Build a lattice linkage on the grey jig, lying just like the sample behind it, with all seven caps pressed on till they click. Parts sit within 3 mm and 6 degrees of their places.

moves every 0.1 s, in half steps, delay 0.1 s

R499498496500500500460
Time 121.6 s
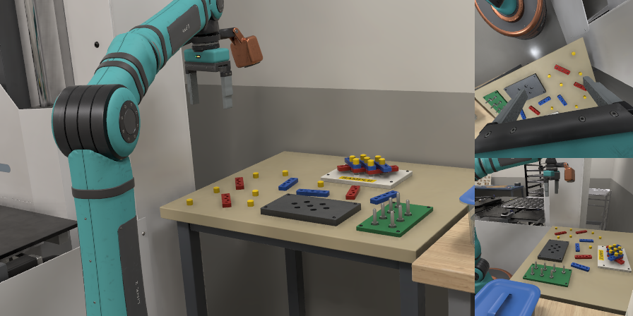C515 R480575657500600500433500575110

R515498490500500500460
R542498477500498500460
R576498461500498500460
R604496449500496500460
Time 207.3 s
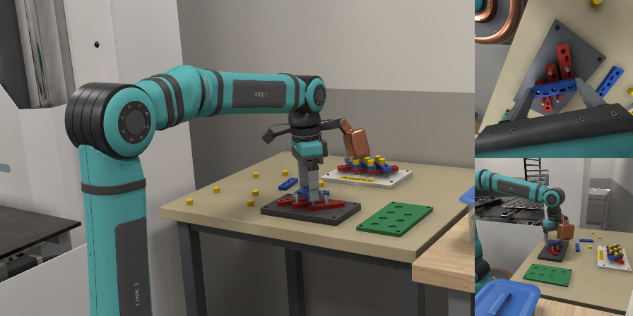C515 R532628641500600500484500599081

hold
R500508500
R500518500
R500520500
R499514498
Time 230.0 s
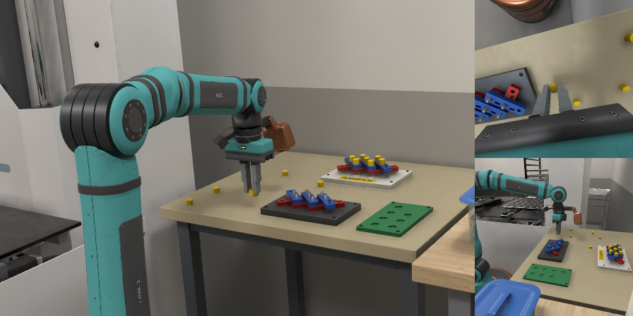C515 R501628660500600500419500559015

R619450455
R631478450
R631500450
R608518458
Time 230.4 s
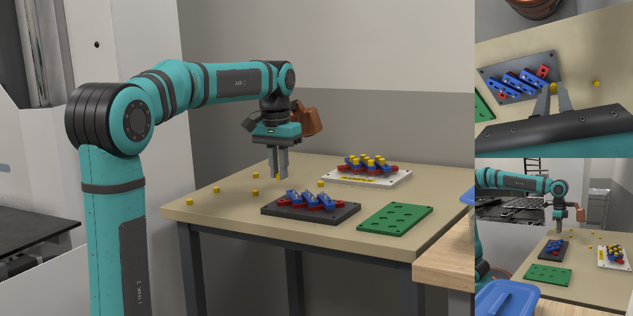C515 R519620653499600500419499559015

R576530468
R541526481
hold
hold
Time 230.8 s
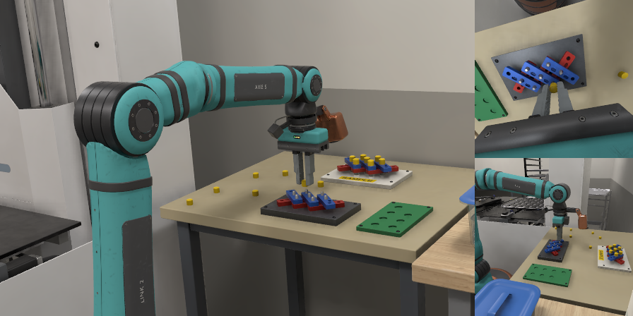C515 R531624649500600500419500559015

R501500498
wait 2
R498502499
R498508499
R498514499
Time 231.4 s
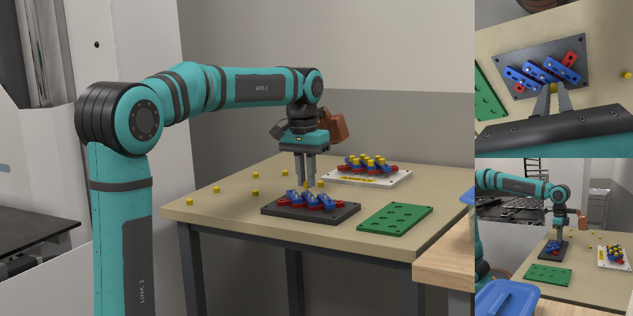C515 R532625648500600500419500559015

R498516499
hold
hold
R499500498
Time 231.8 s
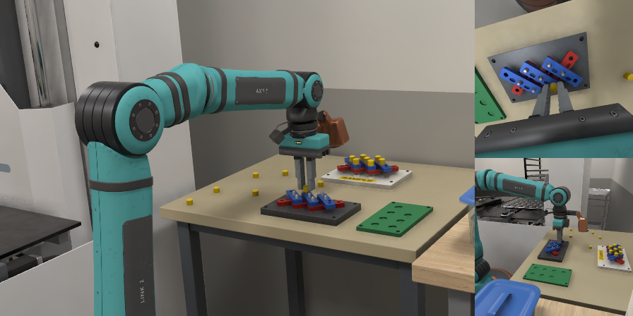C515 R532627649500600500419500559015

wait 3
R501498498500500500510
R501498498500500500509
hold
hold
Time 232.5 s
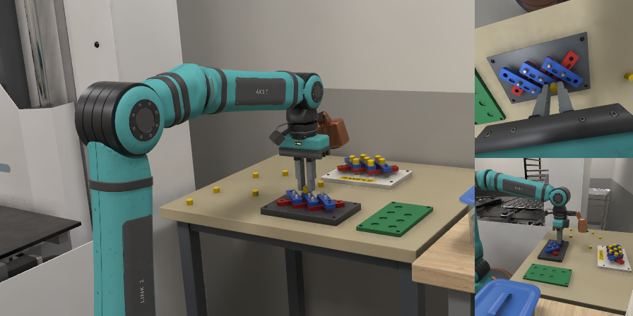C515 R532628649500600500419500559015

hold
hold
R498494499
R502478509
R506462523
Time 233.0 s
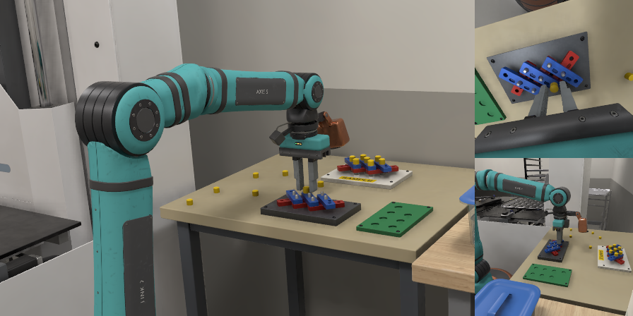C515 R532627649500600500419500559024

R516460554
R524470584
R531484609
R537492619500502500510
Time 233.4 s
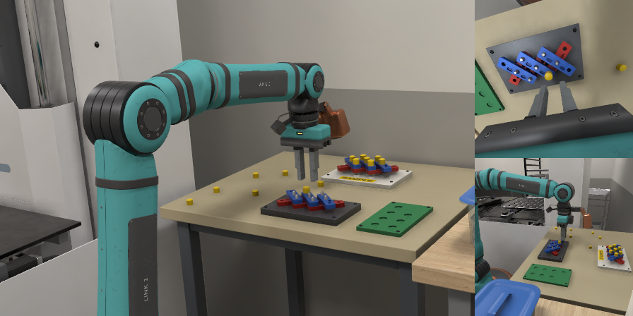C515 R534622655500600500419500559024

R536498623
R534506620
R533522611
R530538598
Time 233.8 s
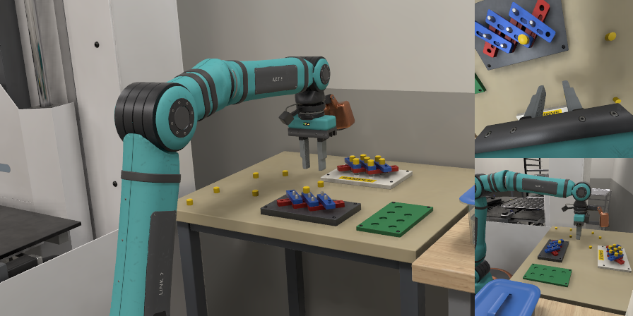C515 R539622675500600500420500559034

R521550571
R513550543
R505536518
hold
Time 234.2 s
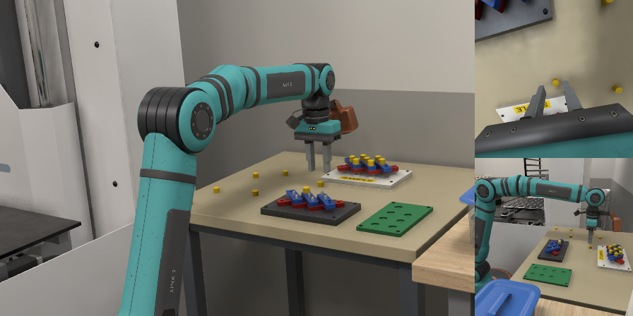C515 R543629688500600499420500559034

hold
hold
hold
R501512498
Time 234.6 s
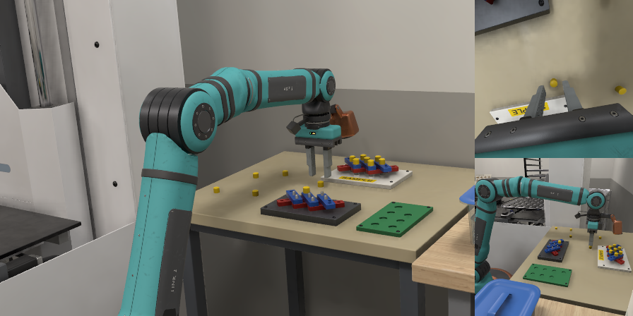C515 R543632689500600500420500559034

R501526498
R501532498500498500500
R501528498
R501516496
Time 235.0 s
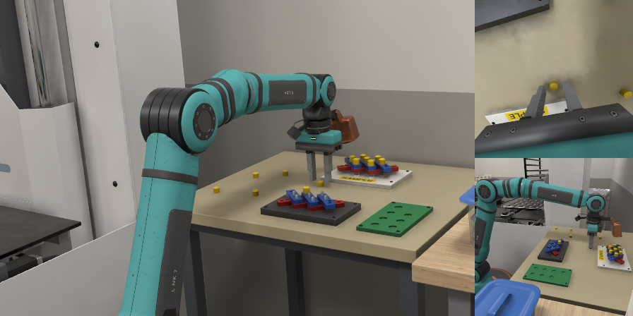C515 R544636689500600500419500559034

hold
hold
R501498498500500500466
hold
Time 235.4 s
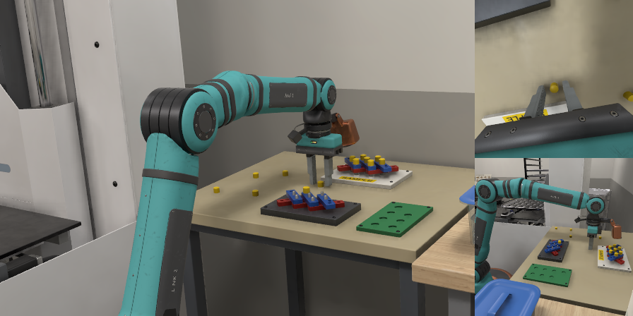C515 R544637689500600500419500559034

hold
R499498498
hold
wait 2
R499466496
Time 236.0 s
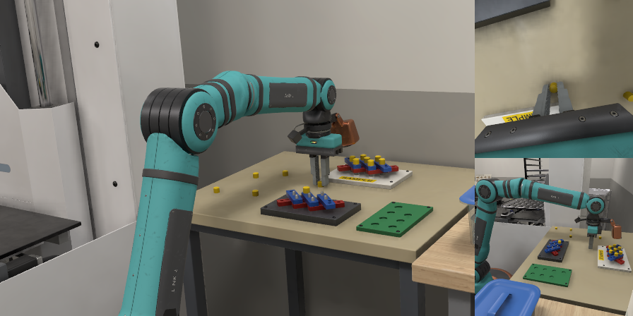C515 R544637689500600500419500559015

R499434487
R496406462
R495400430
R492420396
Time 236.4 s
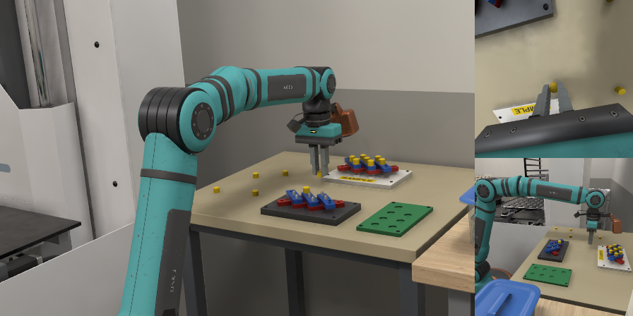C515 R543628687500600500419500559015

R489446372
R487474357
R487488351
R489500351
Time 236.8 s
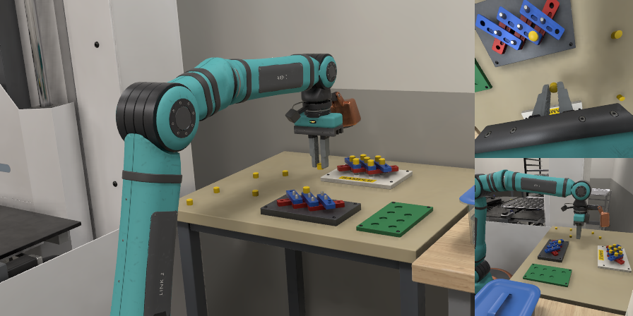C515 R542620667500600500419500559015

R489508357
R491520387
R492530419
R496526455
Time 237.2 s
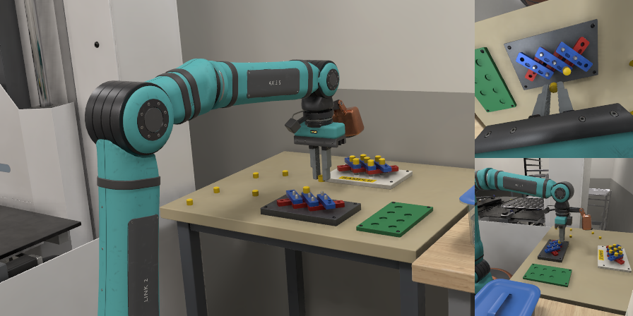C515 R540622646500600500419500559015

R498516479
hold
hold
hold
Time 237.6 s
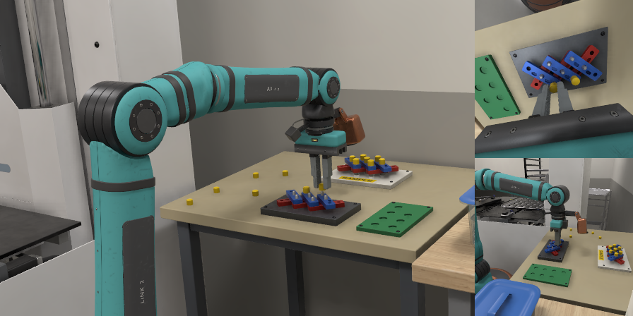C515 R540625642500600500419500559015

hold
R498502499
R498506499
R498512499
R498514499
R499512498
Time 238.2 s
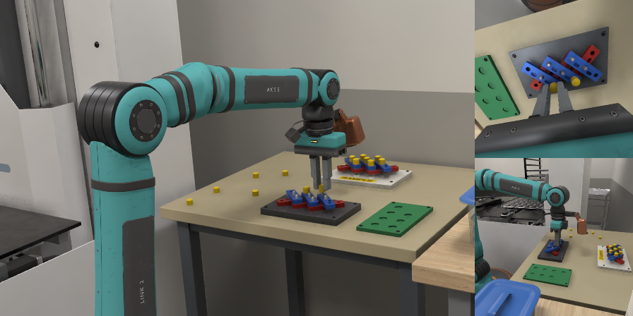C515 R540626642500600500419500559015

hold
hold
hold
R498498499502500501510
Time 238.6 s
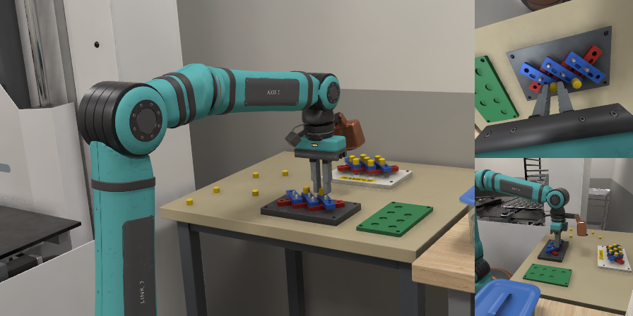C515 R540628642500600500419500559015

R498498499500500500509
hold
hold
R498496499
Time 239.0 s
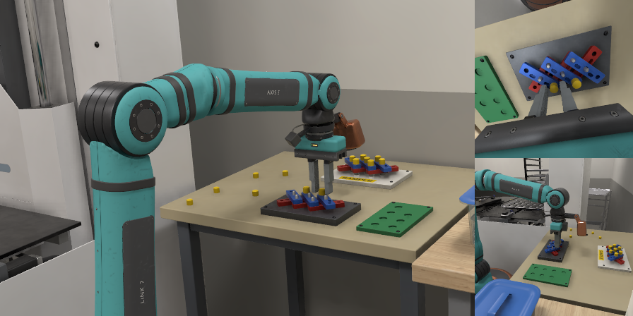C515 R540628642500600500419500559024

R490480507
R475462522
R449458548
R420466575502500501510
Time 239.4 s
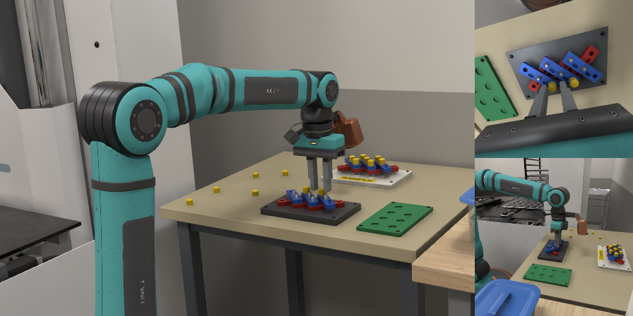C515 R539626644500600499419500559024

R402482595
R391492604
R388496607
R386500607
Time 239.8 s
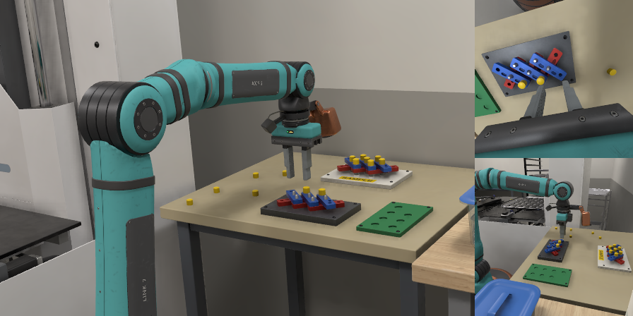C515 R526622657500600500419500559034

R391512604
R397528599
R418546576
R443558552
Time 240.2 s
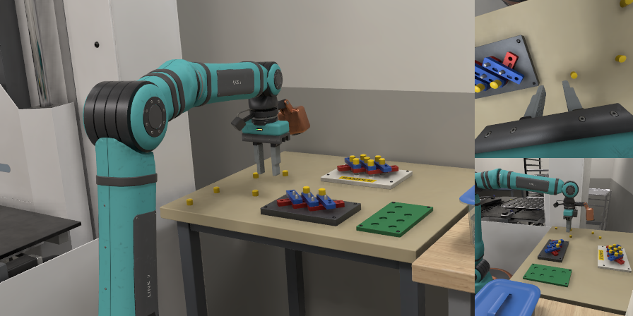C515 R508623674500600500419500559034

R472548525
R487528509
hold
hold
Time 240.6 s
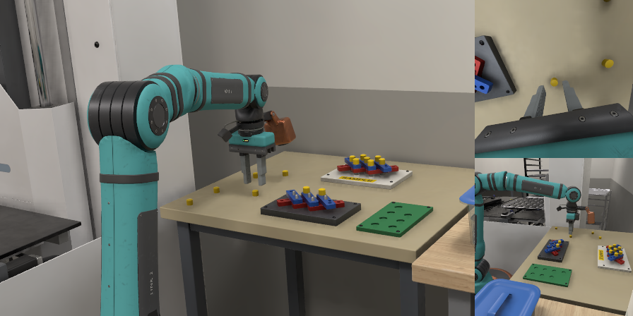C515 R501631680500600500419500559034

hold
hold
R501512496
R503526497
R503534497
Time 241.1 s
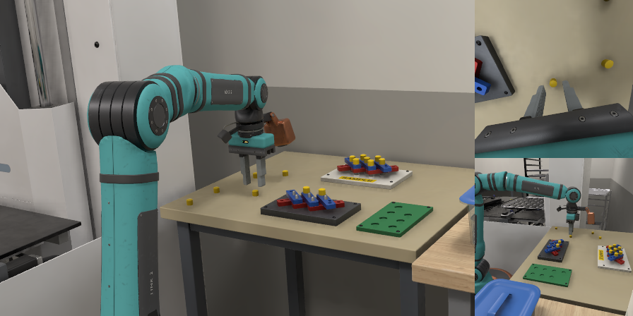C515 R501632681500600500419500559034

R501530498
R499518498
hold
hold
